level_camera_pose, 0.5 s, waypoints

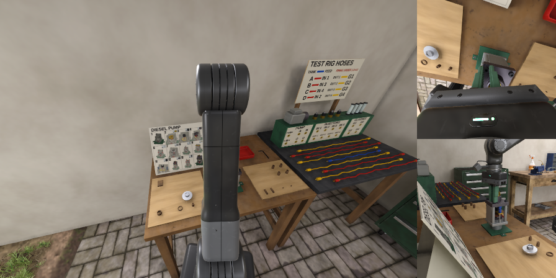R 82 535 583, 0 100 0, 83 0 55, 12. Base. Camera 700, 0 55 84, 100 0 0
R521634396500600500583500555012 B500500500

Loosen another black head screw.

R520634396500600500490500599000 B501499500
